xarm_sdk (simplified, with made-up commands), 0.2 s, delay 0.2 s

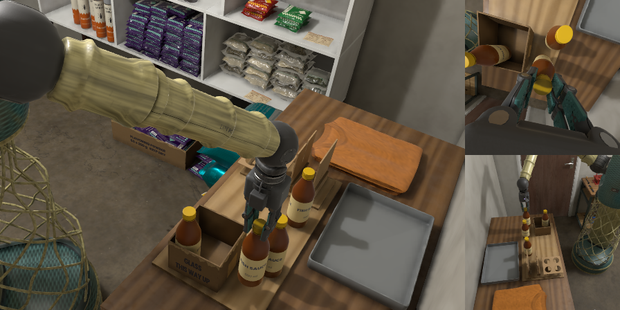R 682 -560 275, 0 0 -100, 69 -72 0, 30. Camera 377 -1167 1051, 26 71 -66, 96 -27 9
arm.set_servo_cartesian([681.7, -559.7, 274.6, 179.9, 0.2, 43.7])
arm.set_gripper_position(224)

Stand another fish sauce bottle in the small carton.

arm.set_servo_cartesian([654.6, -536.8, 348.3, 179.6, 0.2, 43.7])
arm.set_gripper_position(0)
